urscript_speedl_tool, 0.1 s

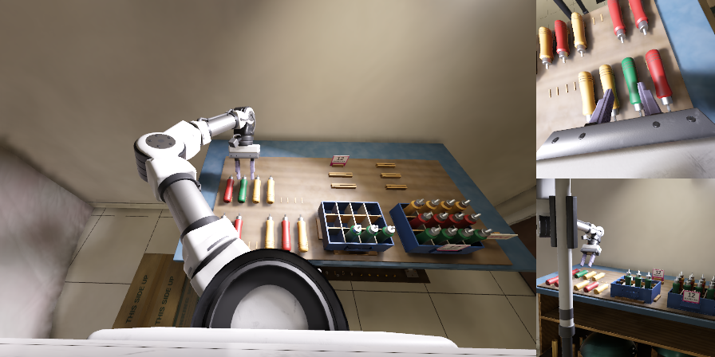R -89 573 453, 0 78 -63, -100 6 7, 43. Base. Camera 1451, 0 79 61, 100 0 0

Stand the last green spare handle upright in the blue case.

speedl(in_tool([-0.013, 0.015, -0.001, 0.00, 0.04, -0.06]), a=5)
rq_move(156)
set_base([0.000, 0.000, 0.00])
